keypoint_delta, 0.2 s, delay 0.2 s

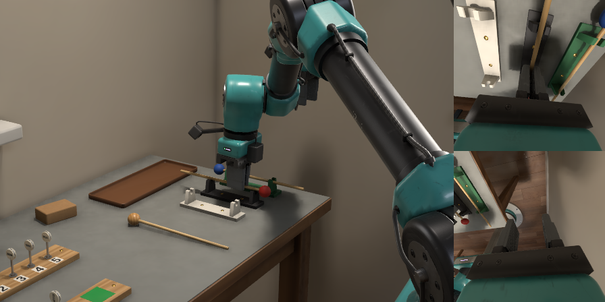R 182 449 1690, 0 100 -2, 54 1 84, 44. L 29 578 1477, -4 100 2, 54 1 84, 5. Camera 622, 0 33 95, 100 -1 0

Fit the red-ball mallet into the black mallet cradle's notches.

L500510500498499496503499503
